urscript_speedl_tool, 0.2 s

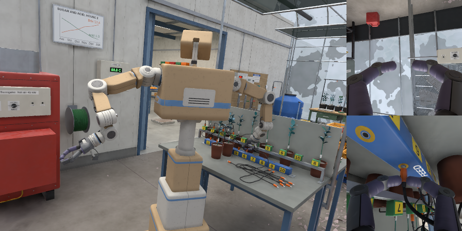R 645 552 1738, -11 81 58, -99 -5 -13, 6, tips 0 -12 131, 0 11 131. L -449 413 918, -75 51 -42, 49 0 -87, 25, tips 0 21 130, 0 -20 131. Base. Camera 625, 2 18 98, 100 -9 0

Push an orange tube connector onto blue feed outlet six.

speedl(in_tool([0.019, 0.002, 0.024, 0.00, 0.00, 0.00]), a=5) # right
rq_move(255) # right
set_thumb([0.000, 0.000, 0.000]) # right
set_index([0.000, 0.000, 0.000]) # right
speedl(in_tool([0.000, 0.001, 0.004, 0.00, 0.00, 0.00]), a=5) # left
rq_move(205) # left
set_thumb([0.000, 0.000, 0.000]) # left
set_index([0.000, 0.000, 0.000]) # left
set_base([0.000, 0.000, 0.00])
